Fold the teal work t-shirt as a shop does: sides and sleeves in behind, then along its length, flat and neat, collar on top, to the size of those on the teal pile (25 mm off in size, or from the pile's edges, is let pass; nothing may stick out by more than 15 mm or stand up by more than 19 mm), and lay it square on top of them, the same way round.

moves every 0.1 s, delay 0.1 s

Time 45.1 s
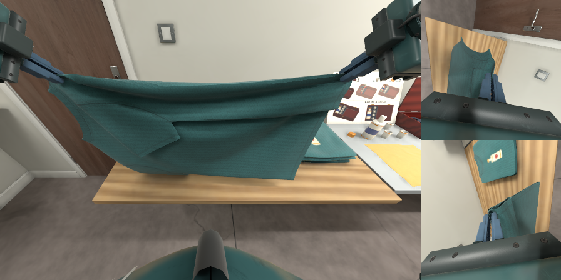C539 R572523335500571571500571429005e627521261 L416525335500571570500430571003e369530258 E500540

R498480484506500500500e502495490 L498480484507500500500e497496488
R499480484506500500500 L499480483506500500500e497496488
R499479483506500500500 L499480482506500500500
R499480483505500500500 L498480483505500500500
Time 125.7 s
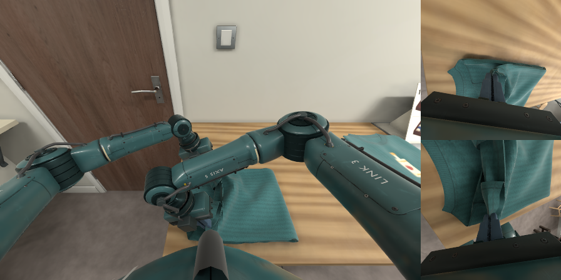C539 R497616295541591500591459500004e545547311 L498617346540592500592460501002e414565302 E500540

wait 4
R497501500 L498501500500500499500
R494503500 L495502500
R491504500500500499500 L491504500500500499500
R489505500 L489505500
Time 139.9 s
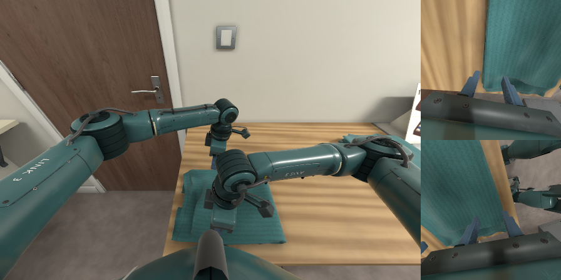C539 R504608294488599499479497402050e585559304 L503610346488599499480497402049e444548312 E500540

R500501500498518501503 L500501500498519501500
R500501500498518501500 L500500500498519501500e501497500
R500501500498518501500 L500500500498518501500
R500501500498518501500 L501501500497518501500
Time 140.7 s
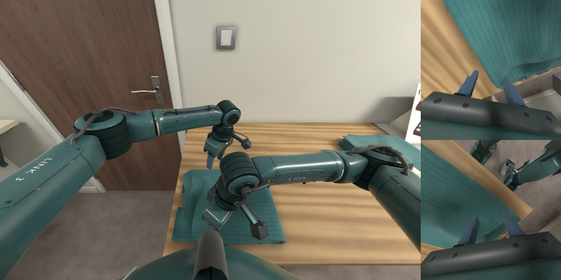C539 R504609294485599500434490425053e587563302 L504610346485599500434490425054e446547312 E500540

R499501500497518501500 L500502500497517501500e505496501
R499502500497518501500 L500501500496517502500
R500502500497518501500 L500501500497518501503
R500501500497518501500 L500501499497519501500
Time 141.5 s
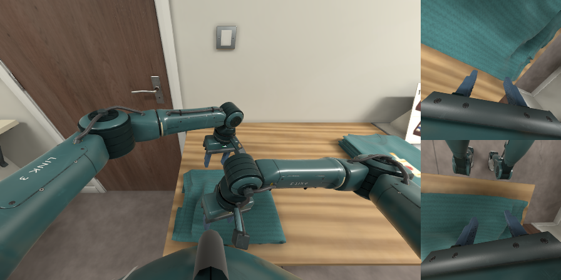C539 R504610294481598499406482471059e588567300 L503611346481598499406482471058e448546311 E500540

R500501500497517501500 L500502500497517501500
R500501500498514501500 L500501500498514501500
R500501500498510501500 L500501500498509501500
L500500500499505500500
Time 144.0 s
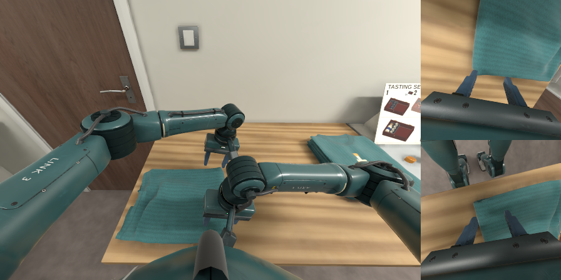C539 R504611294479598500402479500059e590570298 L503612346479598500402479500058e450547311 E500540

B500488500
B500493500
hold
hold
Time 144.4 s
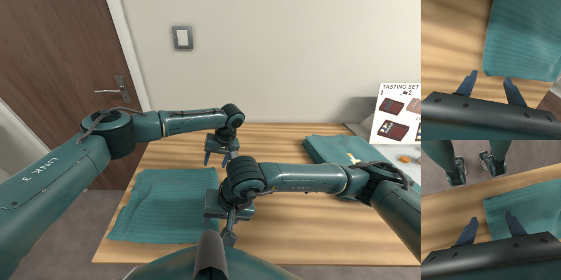C539 R504611294479598500402479500059e589570298 L503612346479598500402479500058e449547311 E500540

hold
R500502500 L501502500
R500505501500500501500 L502505499500500501500
R499509502500500502500 L502509498500500502500
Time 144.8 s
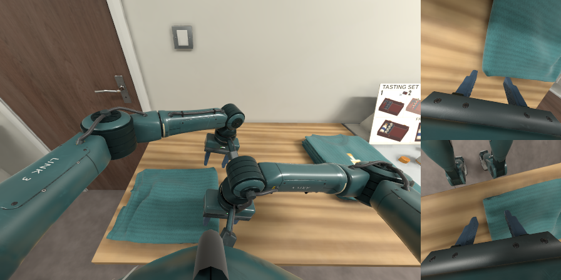C539 R504611294479598500402479499059e589571298 L504613346479598500402479500058e449547311 E500540

R499512502500500503497 L502512498500500503497
R498513501500500503500 L501513498500500503500
R498513501500501503500 L500513499500500503500
R497512501500501503500 L500512499500500503500
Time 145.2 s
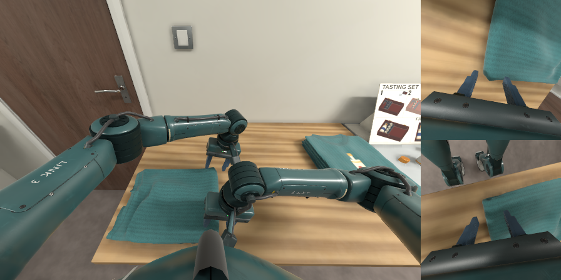C539 R503616295476597500403476500056e591573296 L504617345476597500403476500055e452549311 E500540

R497512501500500503500 L499512500500500503500
R497512500 L499513500
R497513500500500501497 L498513500501500501497
R496513500 L496513500
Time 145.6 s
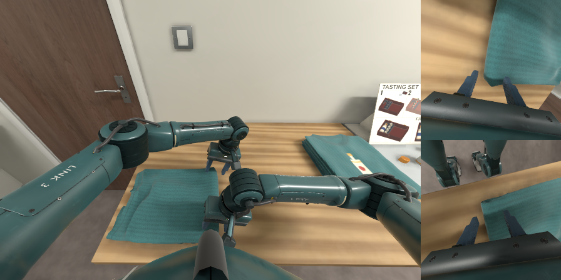C539 R502621295472596500404472500056e592576293 L504623345472596500404472500055e455552310 E500540

R496512500500500501500 L496512500500500501500
R496509500 L496510500
R497506499 L497507500
R499503500
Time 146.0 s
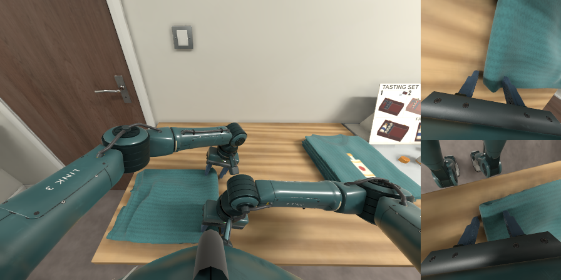C539 R500626295471596500404471500053e591578292 L503628345471596500404471500052e455555309 E500540

R500501500
hold
hold
hold
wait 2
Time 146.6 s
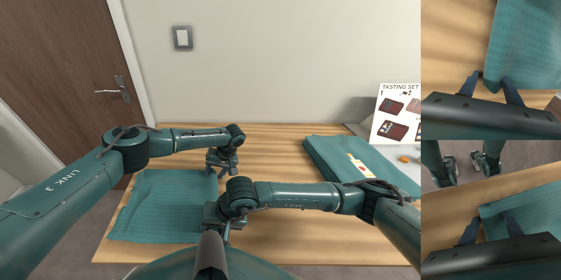C539 R500627295471596500404471500053e591579292 L502628345471596500404471500052e455555309 E500540

L501500501
hold
L500500500
hold
R500500500500500500495 L500500500500500500495
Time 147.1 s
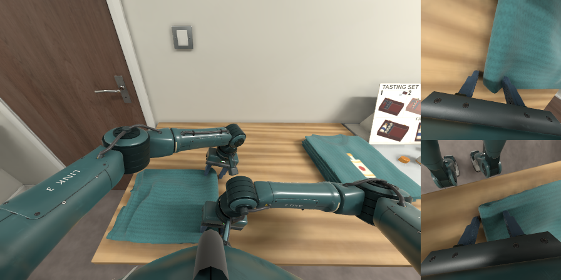C539 R500627295471596500404471500053e591579292 L502628345471596500404471500052e455555309 E500540

L500500500
hold
hold
R500501500500500500496 L500500500500500500496
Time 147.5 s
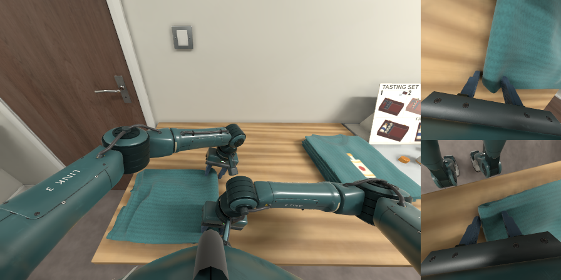C539 R500627295471596500404471500048e591579292 L502628345471596500404471500047e455555309 E500540

hold
hold
hold
R500500500500500500496 L500500500500500500496
hold
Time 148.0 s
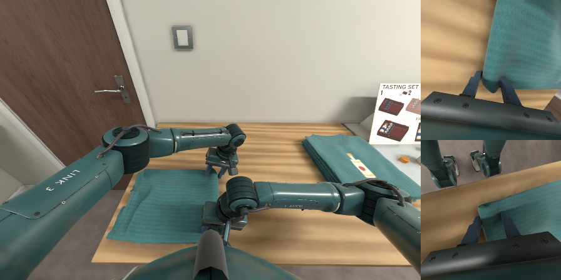C539 R500627295471596500404471500044e591579292 L502628345471596500404471500043e455555309 E500540

L500501500
hold
R500500500500500500496 L500500500500501500496
L500500500
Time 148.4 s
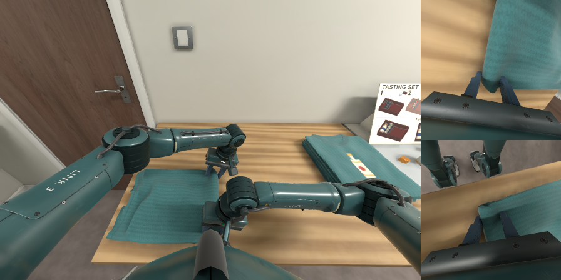C539 R500627295471596500404471500040e591579292 L502628345471596500404471500039e455555309 E500540

L500500500500500500500
hold
L500500500
R499500500500500500496 L500500500500500500496
hold
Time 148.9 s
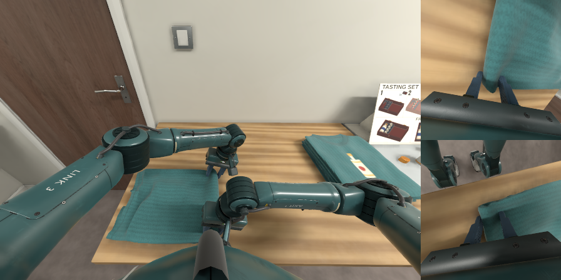C539 R500627295471596500404471500032e591579292 L502628345471596500404471500032e455555309 E500540

hold
hold
R500500500500500500496 L500500500500500500496
hold
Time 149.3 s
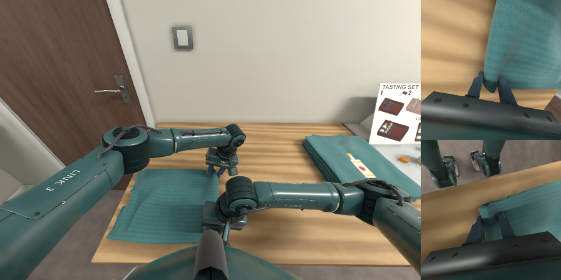C539 R500627295471596500404471500028e591579292 L502628345471596500404471500028e455555309 E500540

R500501500
hold
R500501500500500500496 L500501500500500500496
hold
hold
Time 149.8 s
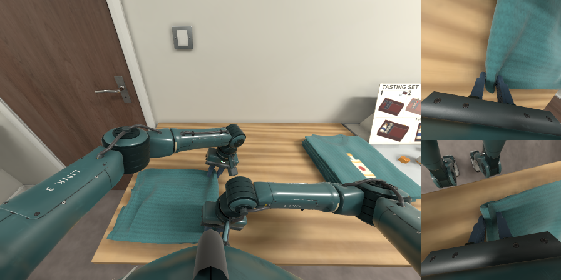C539 R500627295471596500404471500025e591579292 L502628345471596500404471500024e455555309 E500540

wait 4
R501500500500500500496 L501500500500500500496
R502500500500500500490 L502500500500500500492
R503500500 L502500500
R503501500500500500492 L502501501500500500492
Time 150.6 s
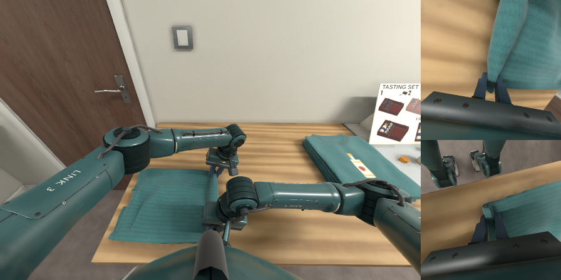C539 R500627295471596500404471500015e591579292 L502628345471596500404471500016e455555309 E500540

R503501500500500500492 L503501501500500500492
R504501500500500500495 L504501500500500500495
R503501499500500500495 L504501500500500499495
hold
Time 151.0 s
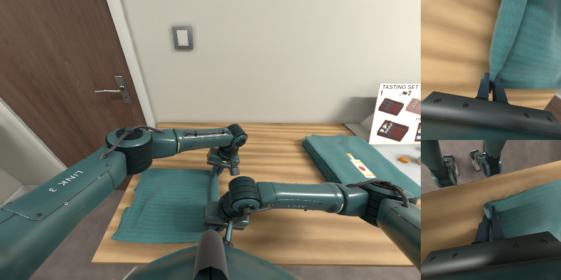C539 R502627295470596501404470500008e593579291 L504628345470595500405470500008e457556309 E500540

R501502500
L500502500500500500500
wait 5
R500498500 L499498500
R498494500 L498493500
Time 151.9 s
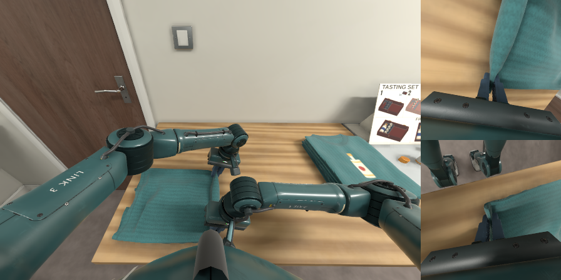C539 R502627295470595501405470500008e593579291 L504628345470596500404470500008e457555309 E500540

R496488500 L496487500
R495483500 L495482500
R494480500 L494480500e491485504
R494480500 L494480500
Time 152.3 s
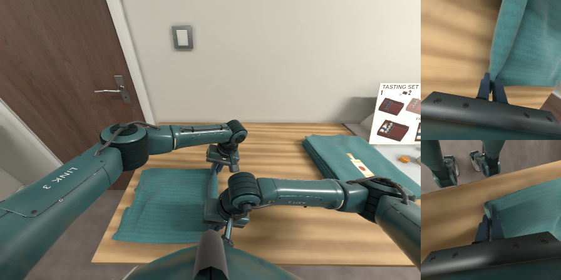C539 R500622295471596500404471500007e591577293 L502623345471596500404471500008e454553310 E500540

R494481500500500499500 L494481500500500499500
R494481500500500498500 L494481500500500498500
R494481500499500498500 L494480500500500498500
R494480500500500498500e488487512 L494480500500500498500
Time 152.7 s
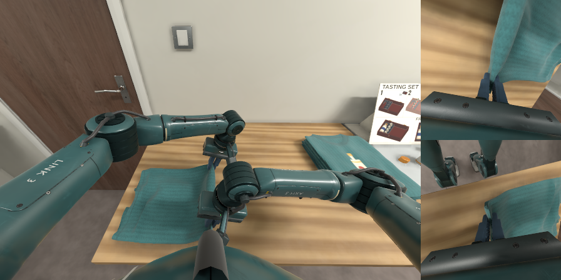C539 R498614295472596500404472500007e587574297 L500615345472596500404472500008e449547311 E500540

R494480501500500498500 L494481500500500498500
R494481500500500497500 L494481500500500498500
R494481500 L494481499499500498500
R494481500500500498500 L494480500499500498500
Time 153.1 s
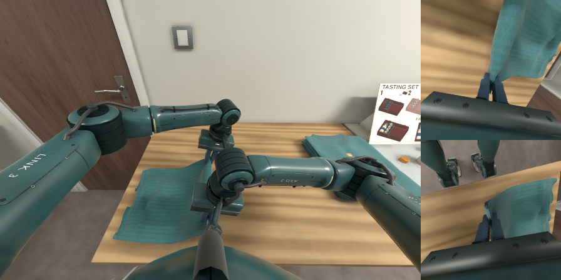C539 R495604295476597500403476501007e580568303 L497606345476597501403476500008e442542312 E500540

R494481500500500498500 L494481500500500498500
R494481500500500497500 L494481500500500498500
R494480500500500497500 L494481500500500498500
R495481501500500497500 L495481500500500497500
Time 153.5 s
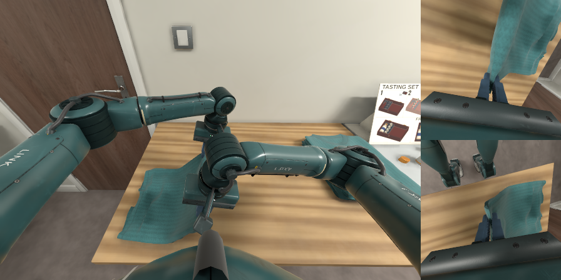C539 R493597295479598500402479501007e576565305 L495598345478598500402478500008e439540312 E500540

R495481501500500498500 L495480499500500497500
R495480500500500497500e489479508 L495480499500500497500e491488499
R495480500500500497500e491470509 L495480500500500497500
R495481500500500497500e490473507 L495481500500500497500
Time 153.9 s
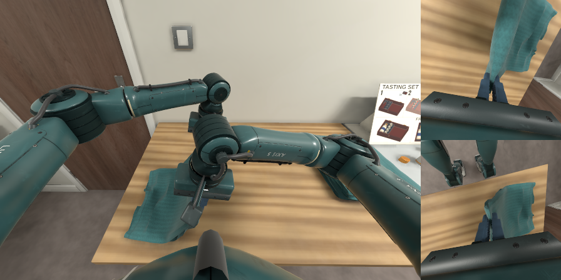C539 R491589295482598500402482501007e570558309 L492590345483598500402483500008e434536311 E500540

R495481500499500497500e489476505 L495481500499500497500
R495480500500500497500e489472504 L496480500499500497500
R495481500500500497500e489472503 L495480500500500497500
R495481500500500497500e490473503 L495481499500500497500
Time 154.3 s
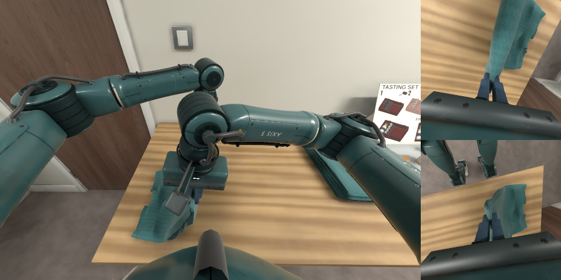C539 R488580295487599500401487501007e565544311 L490581345488599500401488500007e430531310 E500540

R495480501500500497500e492472501 L495481499500500497500
R495480501500500497500e491474500 L495480500500500497500
R495480500500500497500e492475499 L496480500500500497500
R496481500500500497500e493472497 L496481500500500497500e493486496
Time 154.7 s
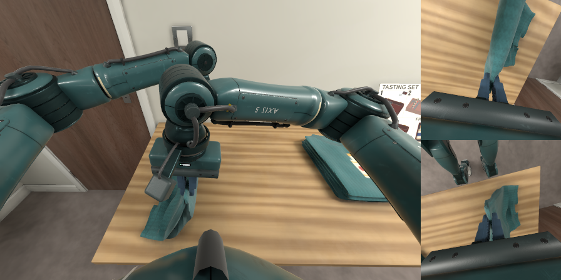C539 R486571295492600500400492500007e561532312 L488572345492600500400492500007e426528309 E500540

R497485500500500497500e494478497 L496484500e495485496
R498489500 L497489500500500499500e497488497
R499494500 L499495500
hold
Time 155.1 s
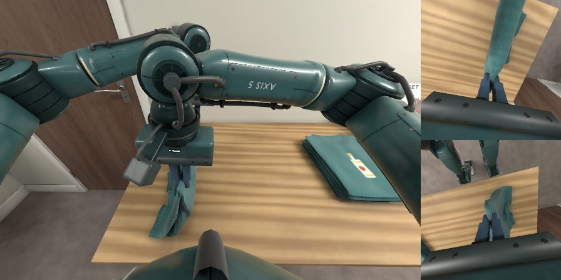C539 R485565295495600500400495500007e560525311 L486566345494600500400494500007e425523308 E500540

hold
hold
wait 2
L500499500
R500496500e499496500 L500495500e499495500
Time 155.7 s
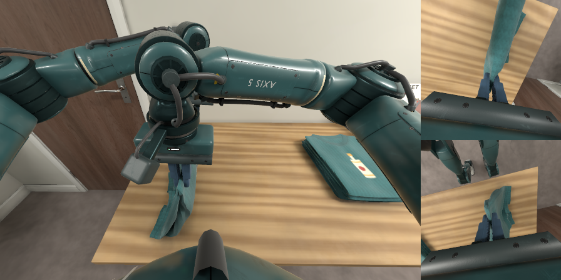C539 R485565295495600500400495500007e559525311 L486566345494600500400494500007e425523308 E500540

R500489500e499489500 L501488500e499488500
R500481500e499481500 L501482500e499481500
R500476499e500476500 L500476500e500477500
R500471500e499472499 L500471500e500474499
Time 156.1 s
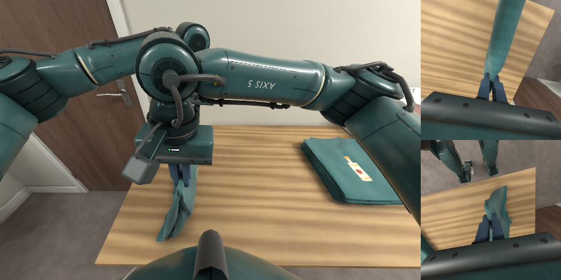C539 R485565295495600500400495500007e559526311 L487566345494600500400494500007e425523308 E500540

R500471500e499473499 L500471500e500474499
R500475500e499476500 L500476500e500477500
R500476500e499477500 L500477500e499477500
R500477500e500477500 L500477500e499477500
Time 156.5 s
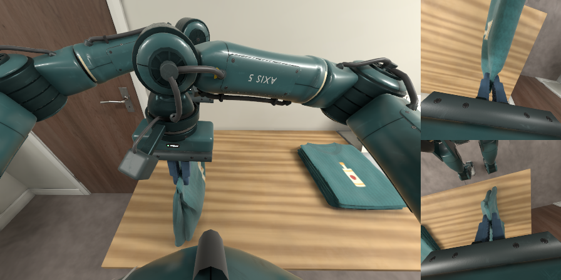C539 R485563295495600500400495500007e559525311 L487565345494600500400494500007e425522308 E500540

R500477499e500477500 L500476500e499477500
R500478499e500477500 L500477500e499477500
R500481500e500479500 L500481500e499479500
R500487500e500484500 L500488500e498484500
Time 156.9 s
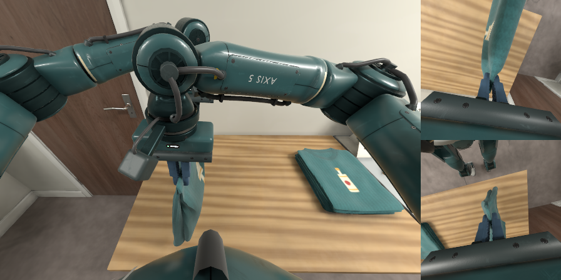C539 R485564295495600500400495500007e559525311 L487565345494600500400494500007e425522308 E500540

L500495500
hold
hold
hold
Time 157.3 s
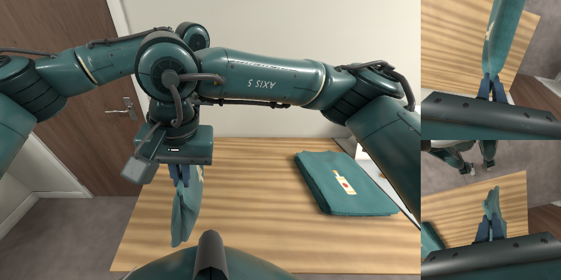C539 R485565295495600500400495500007e559525311 L486566345494600500400494500007e425522308 E500540

hold
hold
hold
hold
